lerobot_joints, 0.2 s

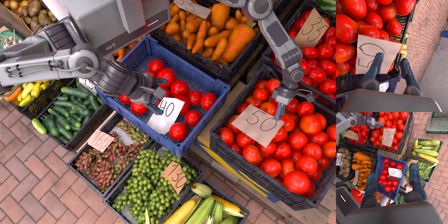R joints 143 42 66 124 42 -27 145, 341 -64 934, 20 53 -83, 72 -65 -24, 72. L joints 70 44 65 46 19 -32 133, 501 351 568, 38 -41 -83, 22 -83 51, 36. Torso joints 550. Base. Camera 698 -223 1671, -38 18 -91, 56 83 -6
{"right_j1.pos": 142.7, "right_j2.pos": 42.3, "right_j3.pos": 66.2, "right_j4.pos": 124.5, "right_j5.pos": 41.7, "right_j6.pos": -26.9, "right_j7.pos": 144.8, "right_grip.pos": 100, "left_j1.pos": 70.0, "left_j2.pos": 44.0, "left_j3.pos": 64.7, "left_j4.pos": 45.9, "left_j5.pos": 18.6, "left_j6.pos": -32.0, "left_j7.pos": 132.7, "left_grip.pos": 50, "t1.pos": 550.3, "forward.pos": 0.0, "left.pos": 0.0, "turn_left.pos": 0.0}

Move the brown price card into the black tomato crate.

{"right_j1.pos": 142.7, "right_j2.pos": 42.3, "right_j3.pos": 66.2, "right_j4.pos": 124.5, "right_j5.pos": 41.7, "right_j6.pos": -26.8, "right_j7.pos": 144.8, "right_grip.pos": 100, "left_j1.pos": 80.6, "left_j2.pos": 55.3, "left_j3.pos": 63.0, "left_j4.pos": 66.4, "left_j5.pos": 26.9, "left_j6.pos": -22.3, "left_j7.pos": 131.5, "left_grip.pos": 100, "t1.pos": 550.4, "forward.pos": 0.0, "left.pos": 0.0, "turn_left.pos": 0.0}
